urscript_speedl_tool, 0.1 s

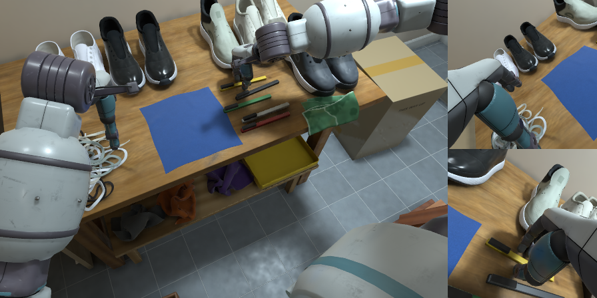R 72 713 758, 0 100 0, -36 0 93, 25, tips 22 35 153, 29 81 155, 6 81 154. L -256 552 456, -1 100 -1, 29 -1 -96, 119, tips 22 14 152, 30 -130 154, 6 -130 154. Base. Camera 1495, 1 83 56, 100 -1 0

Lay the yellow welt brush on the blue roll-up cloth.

speedl(in_tool([0.000, 0.000, 0.005, 0.00, 0.00, 0.00]), a=5) # right
rq_move(201) # right
set_thumb([0.000, 0.000, 0.000]) # right
set_index([0.000, 0.000, 0.000]) # right
set_middle([0.000, 0.000, 0.000]) # right
speedl(in_tool([0.000, 0.000, 0.000, 0.00, 0.00, 0.00]), a=5) # left
rq_move(0) # left
set_thumb([0.000, 0.000, 0.000]) # left
set_index([0.000, 0.000, 0.000]) # left
set_middle([0.000, 0.000, 0.000]) # left
set_base([0.000, 0.000, 0.00])
